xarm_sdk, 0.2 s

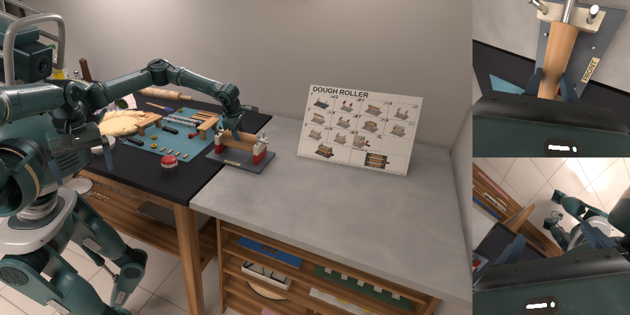R 200 -120 1133, 0 -1 -100, -84 -54 1, 110. L 606 321 1010, 19 32 -93, -46 -80 -37, 35. Base. Camera 574 -771 1573, 2 85 -52, 100 -2 0
right.set_servo_cartesian([199.6, -120.4, 1133.0, 179.7, -0.2, -57.6])
right.set_gripper_position(850)
left.set_servo_cartesian([606.2, 321.3, 1009.7, -158.1, -0.4, -30.1])
left.set_gripper_position(272)
base.move(0.0, 0.0, 0.0)

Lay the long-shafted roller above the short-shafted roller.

right.set_servo_cartesian([199.3, -120.4, 1133.0, 179.7, -0.2, -57.6])
left.set_servo_cartesian([605.9, 321.2, 1006.7, -158.0, -0.4, -30.1])
left.set_gripper_position(5)
base.move(0.2, 0.2, 0.0)
